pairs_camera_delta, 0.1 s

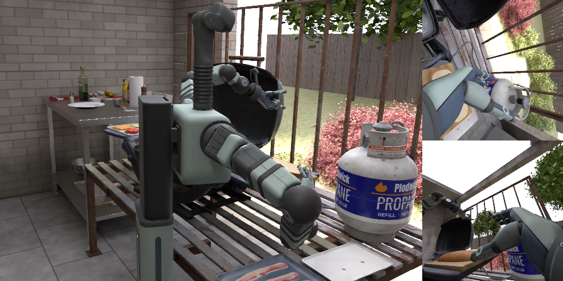R 262 129 1306, -36 -22 91, 64 -76 7, 81, tips 13 -10 103, 18 89 104, 3 90 105, -10 90 102. L 305 -170 1665, 99 5 -16, -10 -60 -80, 61, tips 13 10 103, 13 -89 104, 5 -36 62, -8 -34 55. Base. Camera 772, 2 -97 -24

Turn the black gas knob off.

R: position x=-1 y=+20 z=+4 thumb thumb_x=+0 thumb_y=+0 thumb_z=+0 index index_x=+0 index_y=+0 index_z=+0 middle middle_x=+0 middle_y=+0 middle_z=+0 ring ring_x=+0 ring_y=+0 ring_z=+0 | L: position x=-1 y=+20 z=+5 thumb thumb_x=+0 thumb_y=+0 thumb_z=+1 index index_x=+0 index_y=+0 index_z=+0 middle middle_x=+0 middle_y=+0 middle_z=+0 ring ring_x=+0 ring_y=+0 ring_z=+0 | base forward=+0 left=+0 turn_left=+0.0
